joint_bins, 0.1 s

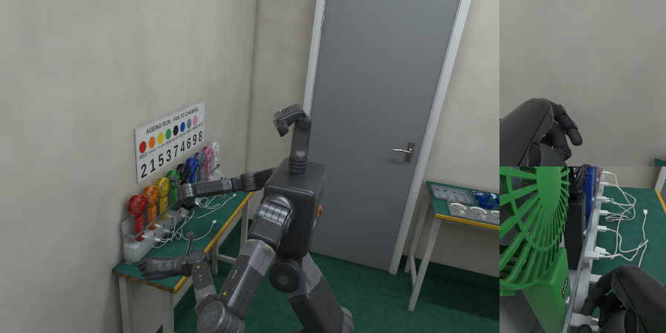R joints 55 27 -66 69 15 -89 151, 620 -290 87, 57 1 -82, -14 -98 -11, 0, tips 14 36 105, 19 57 107, 7 45 62, -10 42 56, -22 41 51. L joints 10 59 -45 129 -25 -64 129, 441 250 161, 67 -33 -66, -67 -66 -34, 12, tips 18 -28 107, 17 -66 108, 6 -44 74, -10 -40 66, -22 -39 60. Torso joints 353. Base. Camera -201 1169 1023, 28 -88 -38, -94 -32 7

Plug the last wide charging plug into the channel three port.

127 130 126 132 126 128 128 0 128 128 128 128 128 128 128 128 128 128 128 128 128 128 128 128 128 128 128 128 128 128 33 128 128 128 128 128 128 128 128 128 128 128 128 128 128 128 128 128 128 128
